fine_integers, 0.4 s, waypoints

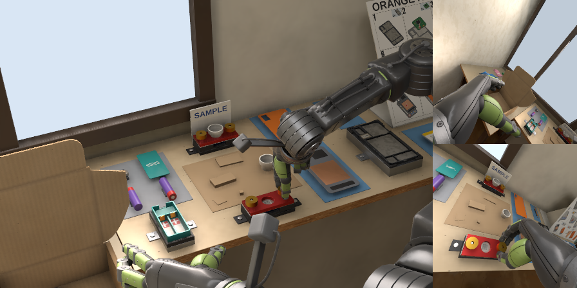R 484 -29 47, 0 0 -100, 76 -65 0, 19, tips 15 28 124, 24 62 125, 6 62 125, -10 43 56, -22 42 51. L 275 406 289, 76 -53 -38, -60 -80 -9, 96, tips 15 12 123, 21 -106 124, 4 -106 125, -13 -107 122, -28 -104 102. Base. Camera -271 795 900, 63 -54 -56, -67 -74 -4
48363,-2925,4742,28553,13080,-34,1896,1522,2788,12424,2394,6198,12471,628,6171,12513,-999,4300,5576,-2187,4172,5064,27521,40593,28875,22566,-8346,15535,9600,1503,1196,12309,2111,-10566,12423,399,-10620,12530,-1256,-10690,12154,-2815,-10438,10222,0,0,0

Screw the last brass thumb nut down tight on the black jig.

48407,-2972,4734,24654,19563,-44,2886,1507,2396,12437,2383,6803,12482,626,6768,12505,-1010,4326,5561,-2149,4172,5060,27507,40510,28953,22563,-8363,15550,9600,1500,1195,12310,2112,-10562,12425,399,-10616,12531,-1257,-10691,12154,-2816,-10435,10223,-2,-17,1
